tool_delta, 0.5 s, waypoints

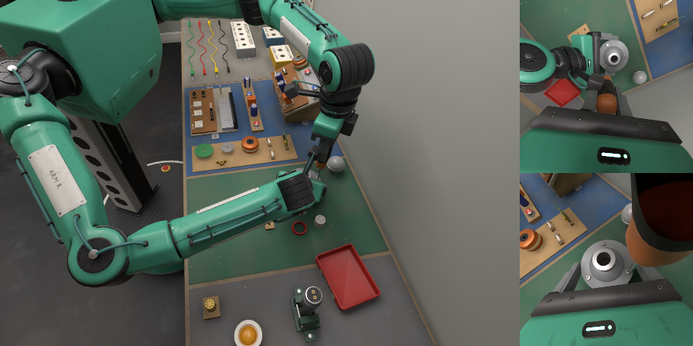R 123 644 479, 24 71 66, 94 0 -34, 98. L 149 486 450, 0 100 1, 47 -1 88, 29. Base. Camera 1497, 0 78 62, 100 0 0

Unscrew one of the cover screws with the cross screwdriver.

R500501500500500500490 L500500506500501438471 B500500500
